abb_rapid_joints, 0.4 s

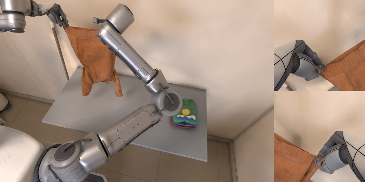R joints 76 62 -28 112 71 -85 57, 670 -198 643, 21 29 -93, 96 14 26, 0, tips 19 50 131, 17 64 136, 5 57 134, -11 54 132. L joints 113 62 -79 112 74 -65 79, 671 63 643, 23 -21 -95, -96 13 -26, 0, tips 20 -55 130, 23 -62 137, 6 -58 136, -11 -51 132. Torso joints 894. Base. Camera -4 -466 1104, 60 13 -79, 23 -97 1
T_ROB_R: MoveAbsJ [75.6,61.9,-28.4,112.4,71.0,-84.8,56.9], vmax, fine, tool0;
T_ROB_R: g_MoveTo 0.0;
T_ROB_R: Set_thumb [18.8,50.1,131.0];
T_ROB_R: Set_index [17.2,64.5,136.2];
T_ROB_R: Set_middle [5.0,57.3,133.9];
T_ROB_R: Set_ring [-11.0,54.4,131.6];
T_ROB_L: MoveAbsJ [112.5,62.0,-78.8,112.5,73.6,-64.6,79.0], vmax, fine, tool0;
T_ROB_L: g_MoveTo 0.0;
T_ROB_L: Set_thumb [19.7,-55.3,130.0];
T_ROB_L: Set_index [23.2,-61.7,136.7];
T_ROB_L: Set_middle [5.7,-58.1,136.2];
T_ROB_L: Set_ring [-11.4,-51.3,131.5];
Set_torso [893.6];
Set_base [0.0,0.0,0.0];

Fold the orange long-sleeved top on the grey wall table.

T_ROB_R: MoveAbsJ [75.2,62.9,-27.4,113.9,71.8,-85.1,57.6], vmax, fine, tool0;
T_ROB_R: Set_thumb [20.7,74.4,117.7];
T_ROB_R: Set_index [21.7,39.9,125.9];
T_ROB_R: Set_middle [5.5,49.7,130.0];
T_ROB_R: Set_ring [-11.1,54.5,131.6];
T_ROB_L: MoveAbsJ [113.3,62.4,-78.5,113.8,73.6,-65.5,80.1], vmax, fine, tool0;
T_ROB_L: Set_thumb [21.6,-76.9,117.1];
T_ROB_L: Set_index [21.1,-37.1,125.9];
T_ROB_L: Set_middle [5.6,-46.1,129.2];
T_ROB_L: Set_ring [-11.4,-51.8,131.6];
Set_base [-32.7,-18.9,0.1];
